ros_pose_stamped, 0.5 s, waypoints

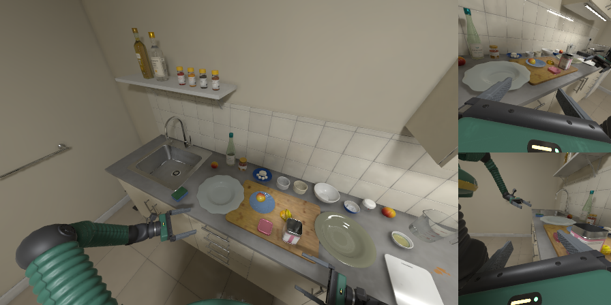R 351 -258 112, 39 91 -13, 90 -34 27, 110. L 482 259 139, 52 -81 -29, -85 -52 -7, 110. Base. Head 8 38. Camera 118 12 888, 78 11 -62, 14 -99 0
right_pose: {position: {x: 0.3514, y: -0.2578, z: 0.1121}, orientation: {x: -0.562, y: -0.498, z: -0.596, w: 0.284}}
right_gripper: {position: 0.1100}
left_pose: {position: {x: 0.4822, y: 0.2595, z: 0.1392}, orientation: {x: 0.690, y: -0.410, z: 0.533, w: 0.268}}
left_gripper: {position: 0.1100}
base: {forward: 0.0000, left: 0.0000, turn_left: 0.000}
head: {pan: 0.141, tilt: 0.665}

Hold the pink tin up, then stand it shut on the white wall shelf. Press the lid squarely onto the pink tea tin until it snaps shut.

right_pose: {position: {x: 0.4357, y: -0.3192, z: 0.1287}, orientation: {x: -0.604, y: -0.505, z: -0.520, w: 0.331}}
left_pose: {position: {x: 0.5364, y: 0.0881, z: 0.1674}, orientation: {x: 0.633, y: -0.622, z: 0.366, w: 0.279}}
base: {forward: 0.0001, left: 0.0001, turn_left: 0.000}
head: {pan: 0.139, tilt: 0.665}
